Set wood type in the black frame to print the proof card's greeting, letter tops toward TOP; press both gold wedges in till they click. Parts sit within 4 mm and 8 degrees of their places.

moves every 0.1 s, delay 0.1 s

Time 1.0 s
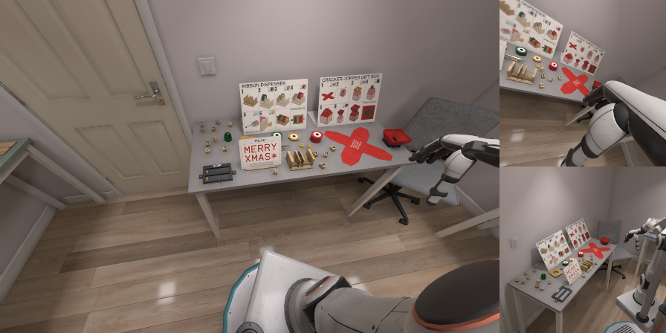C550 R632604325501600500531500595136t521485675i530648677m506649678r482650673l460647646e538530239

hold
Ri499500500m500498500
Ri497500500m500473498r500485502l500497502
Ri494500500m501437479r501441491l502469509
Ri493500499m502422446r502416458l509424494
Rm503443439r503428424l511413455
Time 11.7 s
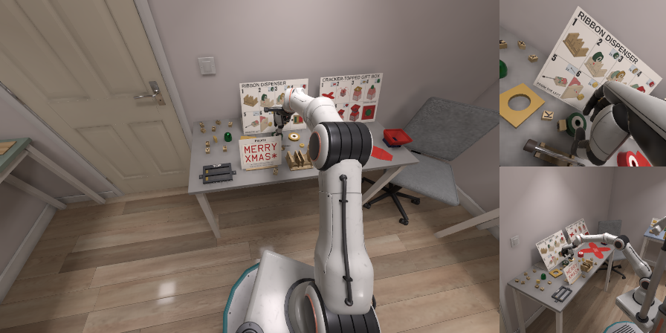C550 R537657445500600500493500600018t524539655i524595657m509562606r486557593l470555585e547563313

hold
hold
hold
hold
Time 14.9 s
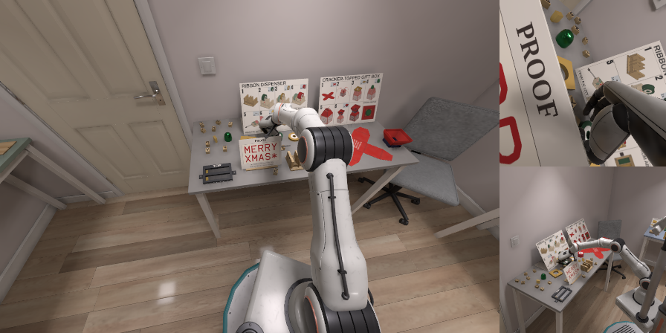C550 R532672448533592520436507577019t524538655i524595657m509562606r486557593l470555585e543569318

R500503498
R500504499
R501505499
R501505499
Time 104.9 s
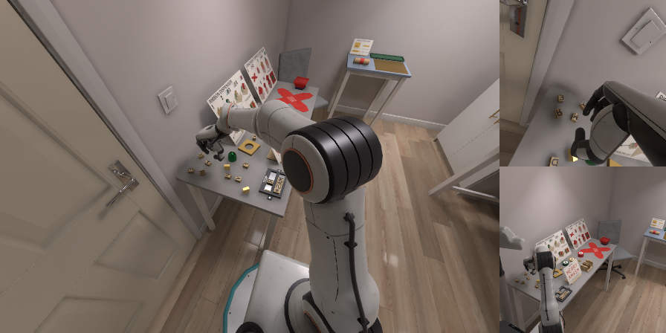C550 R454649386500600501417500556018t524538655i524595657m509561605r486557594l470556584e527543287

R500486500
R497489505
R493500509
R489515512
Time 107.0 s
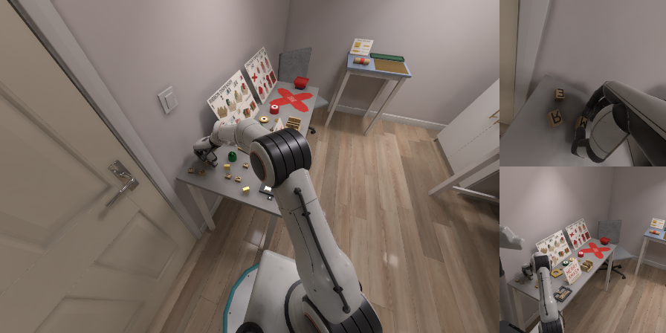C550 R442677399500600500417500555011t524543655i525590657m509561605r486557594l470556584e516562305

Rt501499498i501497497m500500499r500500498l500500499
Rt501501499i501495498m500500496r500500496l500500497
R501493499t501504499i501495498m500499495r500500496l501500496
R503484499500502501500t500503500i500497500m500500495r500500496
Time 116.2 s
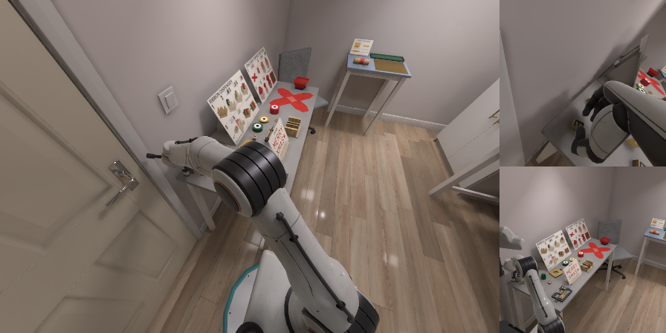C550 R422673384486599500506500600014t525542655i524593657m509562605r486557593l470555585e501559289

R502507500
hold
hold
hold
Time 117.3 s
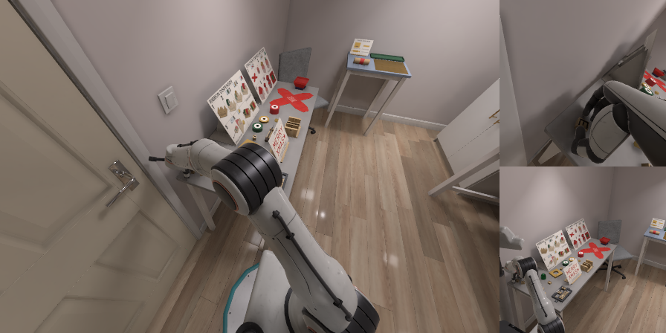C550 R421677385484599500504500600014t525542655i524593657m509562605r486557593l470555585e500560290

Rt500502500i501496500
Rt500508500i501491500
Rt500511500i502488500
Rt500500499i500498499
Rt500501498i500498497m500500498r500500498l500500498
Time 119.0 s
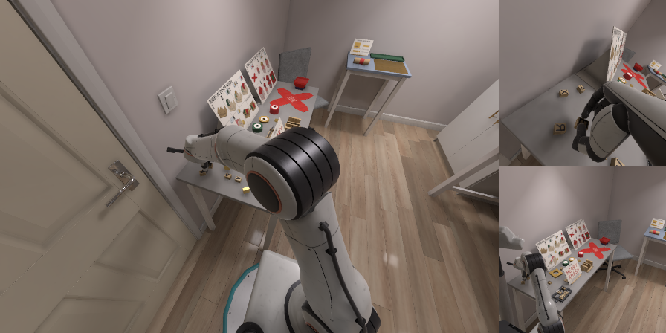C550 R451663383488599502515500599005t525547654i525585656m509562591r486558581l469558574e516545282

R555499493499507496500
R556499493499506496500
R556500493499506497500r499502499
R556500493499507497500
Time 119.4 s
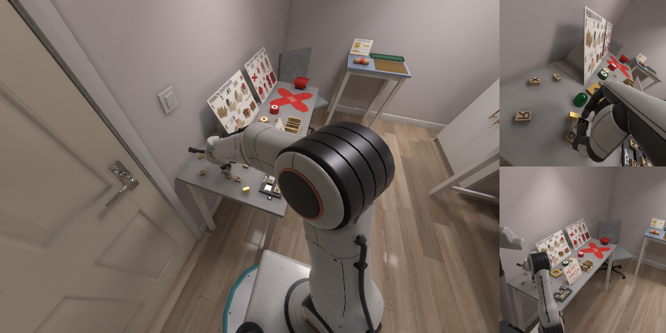C550 R474663381492600502524500597006t525547654i525585656m509564589r486560580l469559573e525539277

R557501493499507496500
R556501493499506496500
R554501493499505497500
R554501493499504497500
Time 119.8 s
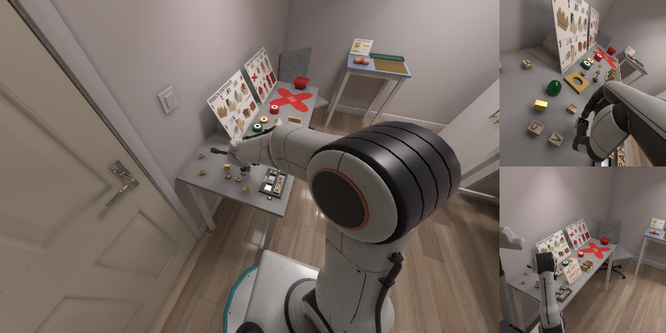C550 R498663379495600502533500594006t525547654i525585656m509564589r485561579l469559573e533535272

R549502493500503498500
R541503494500502499500
R534504495
R527505496500501499500
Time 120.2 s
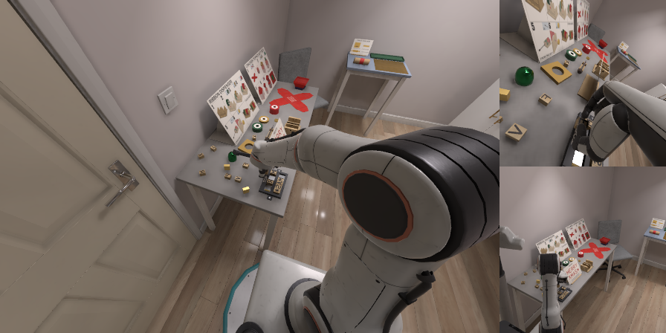C550 R519665376497600501537500593006t525547654i525585656m509564589r485561579l469559573e540533268

R517508497
R508509499
R503505499
hold
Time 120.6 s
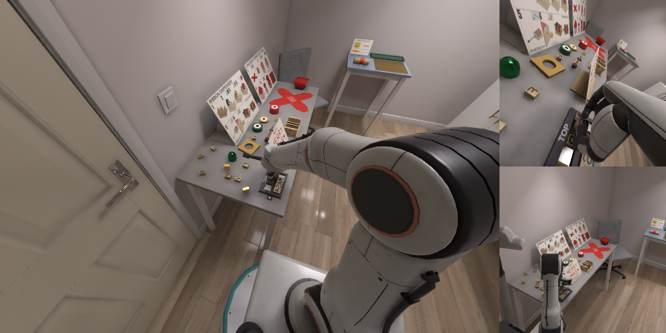C550 R527668376497600501538500593006t525547654i525585656m509564589r485561579l469559573e541533269

R501499499
R500499499500500499500
hold
hold
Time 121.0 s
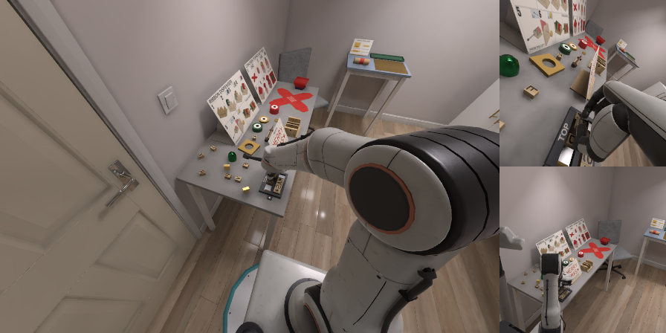C550 R527668376498600501538500593006t525547654i525585656m509564589r485561579l469559573e541533269

hold
R500502499500501499500
R499504499499502497500
R498505499499502496500
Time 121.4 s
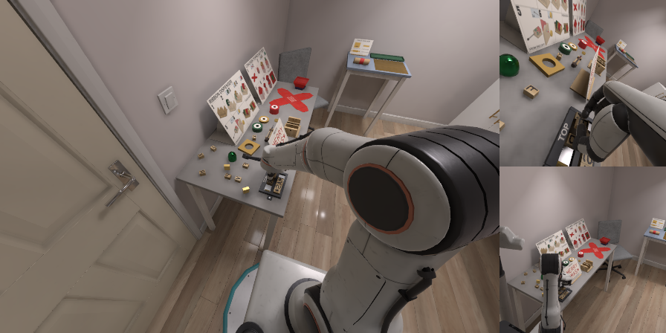C550 R527669376499600501538500592006t525547654i525585656m509564589r485561579l469559573e541534270

R498504499499501497500
R499504498499501498500
R500504499
R499503500
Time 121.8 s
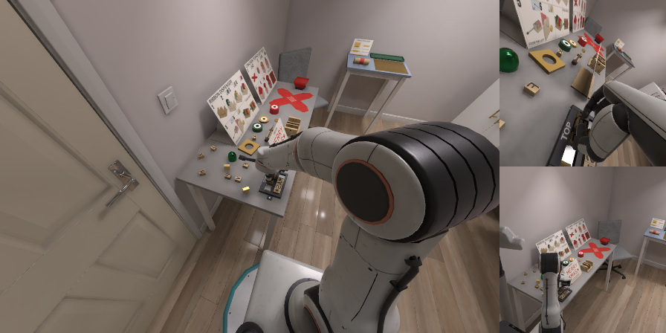C550 R527671375504600499540499592006t525547654i525585656m509564589r485561579l469559573e539535273

R498501500
R498499500501499502500
R500499500502499504500
R503499499504500509500
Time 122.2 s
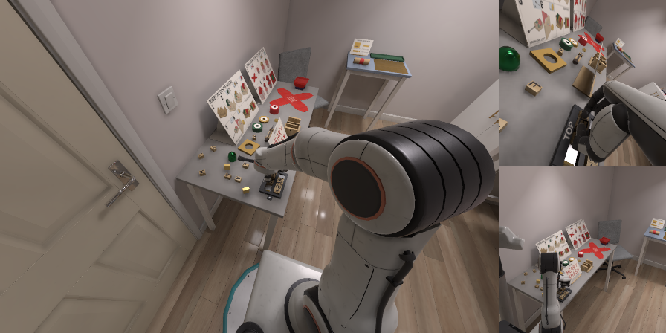C550 R526672375503600499540499592006t524547654i525585656m509564589r485561579l469559573e538535273

R505500498505500512500
R506501497505500513500
R504501497505500511500
R503502498503501507500
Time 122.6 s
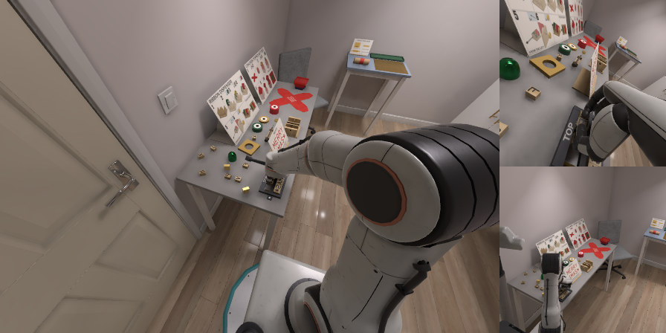C550 R526672376488599505540500592006t524547654i525585656m509564589r485561579l469559573e542534271

R503502500
R503501503500500500500
R503500504500500499500
R502499503499500498500
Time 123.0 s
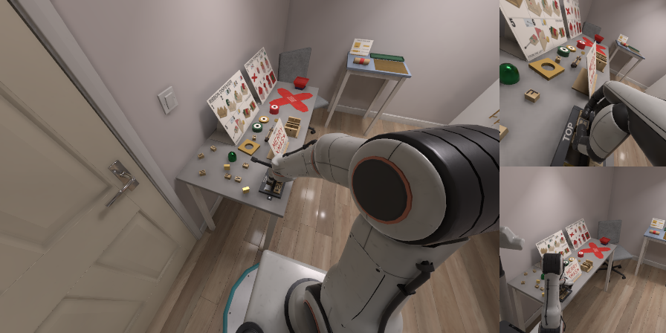C550 R527673376482598507540501592006t524547654i525585656m509564589r485561579l469559573e543534271

R501500501499500498500
R500499500
hold
hold
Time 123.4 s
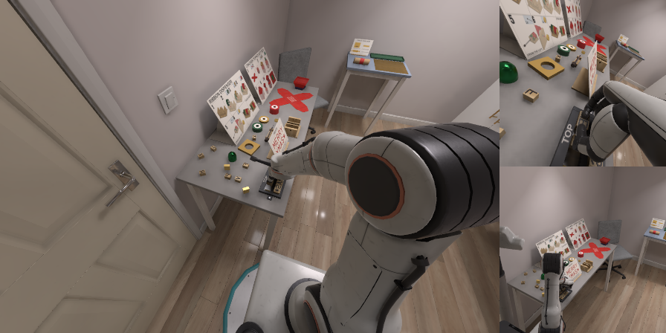C550 R527674377484599506540501592006t524547654i525584656m509564589r485561579l469559573e543534272

Ri501494497
R500499499t500503499i500497499
Rt500499500i500501500
R501498499
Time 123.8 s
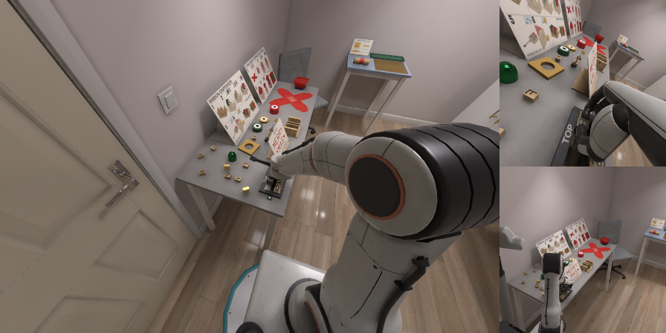C550 R527674377484599506540501592006t524547654i525585656m509564589r485561579l469559573e542534272

R501496499t500498500i500502500
R500494499t500495500i499506500m500499504r500499502l500499502
R498489499500499500500t500492500i499509500m500499508r501495505l501497507
R494483499500498500500m500499508r500499507l501498505
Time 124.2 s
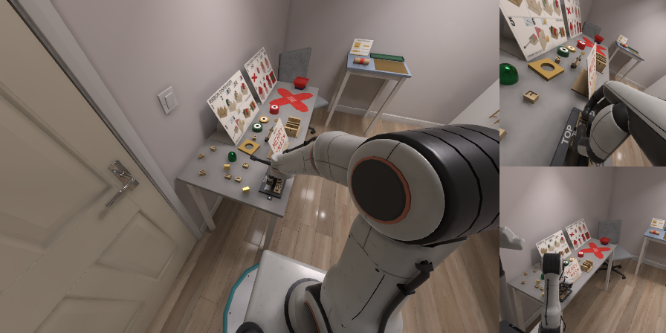C550 R527672377484599506540501592011t524544654i525589656m509564591r486560580l468559574e543534271

R482478499500494499500m500500509r500499505l501498507
R470476500499489499500m500499508r499502506l501499506
R460476500499485499500m500499507r500501505
R454476500500483499500r500500503
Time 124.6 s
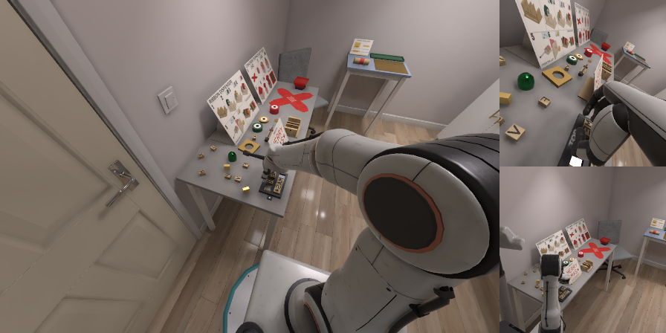C550 R517662377485599505529500596019t524538654i524594656m509562603r486559589l469556582e543532265

R451478500500482499500r500500502l501500501
R449478500499481500500r500499502
R450480500499481500500
R449481501500480500500r500499502l500500501
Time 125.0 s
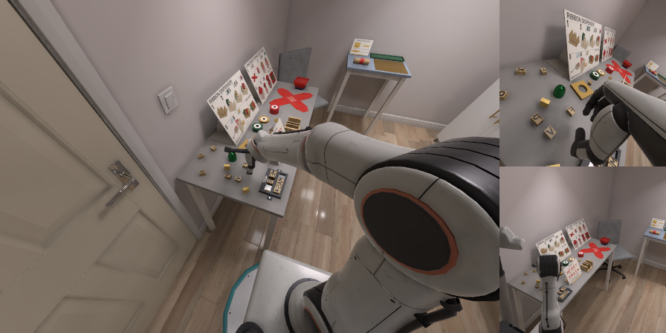C550 R496653377487599501503500600019t524538654i524595656m509562605r486559592l470556584e541532263

R448482500500479500500
R448484500500478500500r500499501
R448486501500477500500r500499501
R451489501500476500500
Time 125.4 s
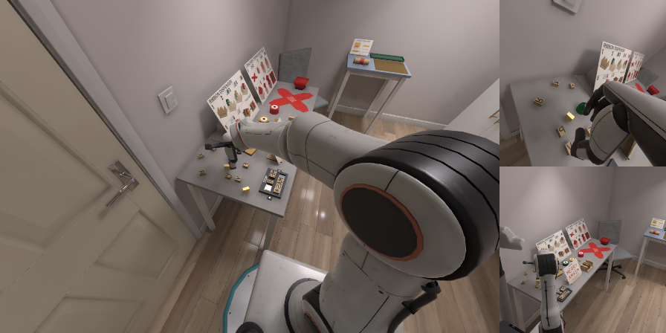C550 R474645377490600497472500596019t524538654i524595656m509562605r486558593l469556585e537533266

R455494501501475500500
R459497502501475501500
R464502502501475501500
R470506503501475501500
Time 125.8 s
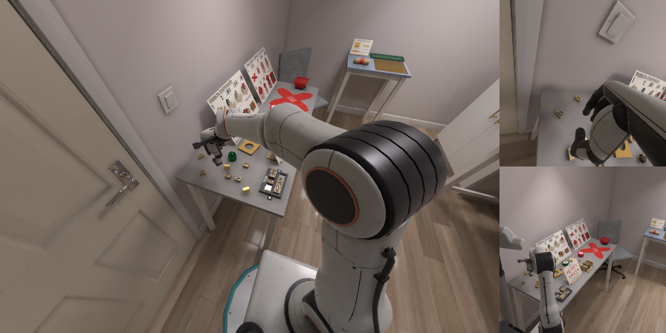C550 R455643378495600496439500579019t524538654i524595656m509562605r486557594l469556585e531536274

R475510502501474501500
R479513503501474501500
R484517503501475501500
R487519503501474501500
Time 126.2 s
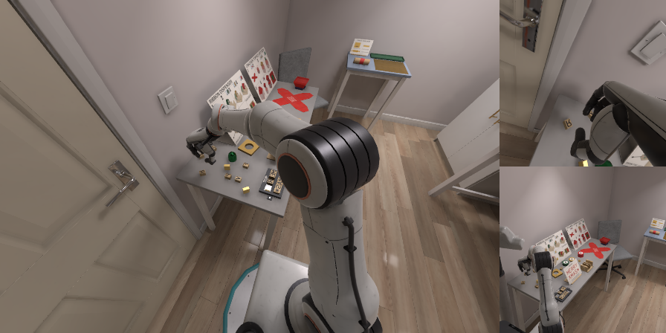C550 R444648379498600496413500550019t524538654i524595656m509562605r486557594l469556585e525543285

R490521503501475501500
R492523502501475501500
R494525502501475500500
R495526502501475500500
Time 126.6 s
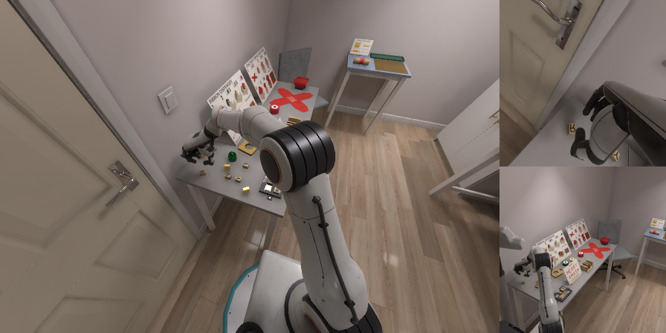C550 R440656380500600498402500518019t524538654i524595656m509562605r486557594l469556585e520552296

R496526502501477501500
R498525502501480501500
R499523501501484500500
R499523500500488500500
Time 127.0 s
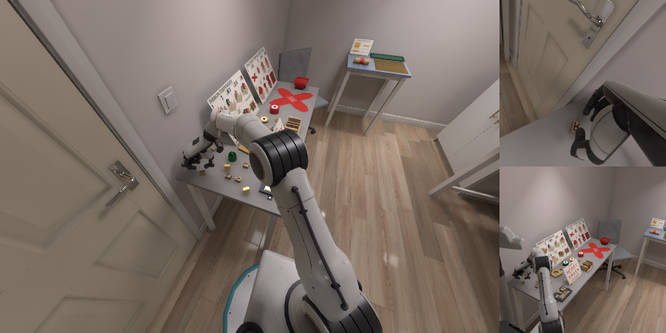C550 R438669381500600501402500479019t524538654i524595656m509562605r486557594l469556585e515565307

R499519500500493500500
R500514500
R501507499
hold
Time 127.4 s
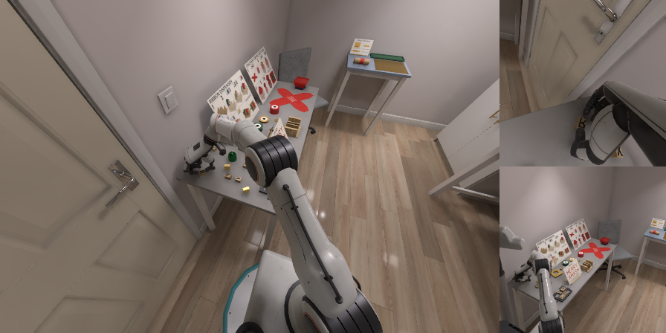C550 R437676382500600501404501471019t524538654i524595656m509562605r486557594l469556585e513572311

hold
hold
R500499499t500502500i500498500
Rt500507500i500493500
Rt500505500i500496500
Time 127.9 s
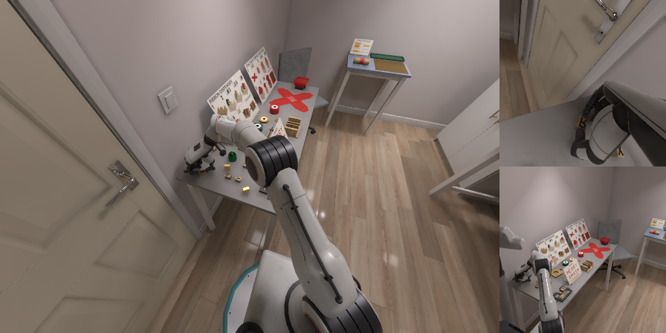C550 R437677382500600501404500471018t524539654i524594656m509562605r486557594l469556585e513573311

Rt500502500i500498499m500500499r500500499l501500499
Ri500497500m500500501r500500499l501500500
Rt500505500i501495500r500501500
Rt500503500m500500501r500500501
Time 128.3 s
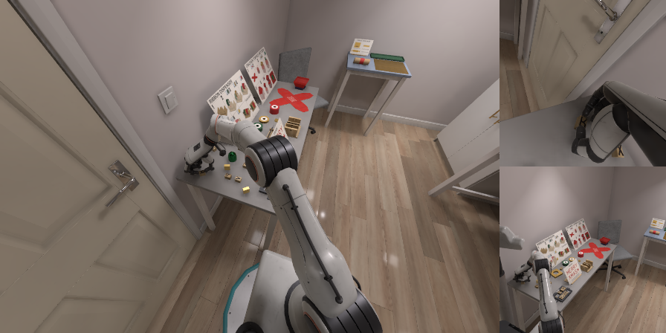C550 R437677382500600501404500471012t524543654i525589656m509562605r486557593l470556585e513573311

Rt500499500i500499500
Rt500502499i500496498m500500498r500500499l500500499
Rt501505498i501494497m500499495r500500496l500500496
R501498499t501504498i501496498
R502491498500501501500t501506498i501495498m500500495r500500496l501500496
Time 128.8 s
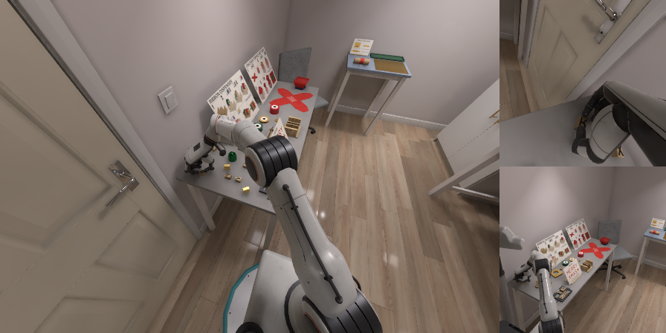C550 R437677382500600501404500471011t524543655i525588657m509562603r486557593l470556584e513573311

R503482498500504501500i501494498m500500495r500500496l501501496
R506470498500511501500t501507498r500500496
R509464496500518500500i501493497m500500496r500501496l500501497
R512460495500523501500t501508497i501492497m500500496r500501496l500501497
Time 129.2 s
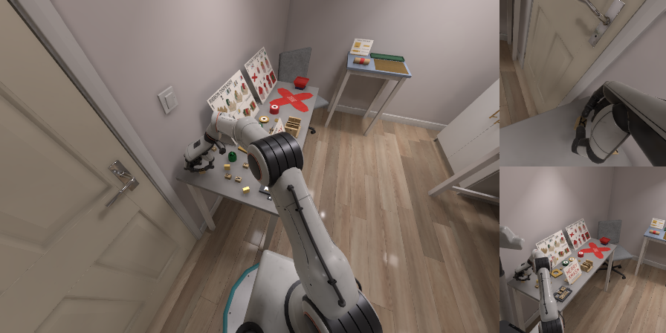C550 R438670381499600500402499479010t525543655i525588657m509561597r486557587l470557578e515567308

R514461494499525501500
R516462494499526501500t500509496i501492496m500501496r499501496l500501497
R517462493500526501500
R520463492501526501500
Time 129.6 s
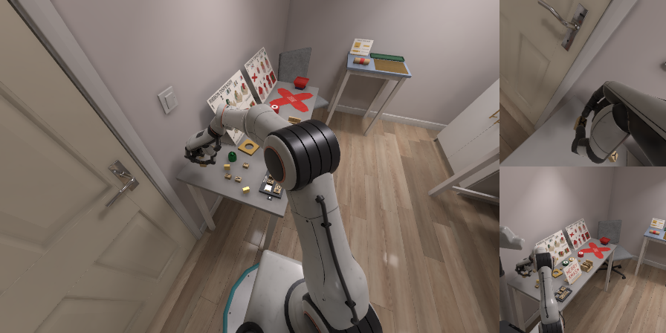C550 R444654380498600499401498516010t525543655i525588657m509561593r486558583l470558575e523550295

R522464492501526500500m500502498r500502498l500501498
R526465492500526500500
R530466491500525500500
R536468489501525500500t501509497r499502499
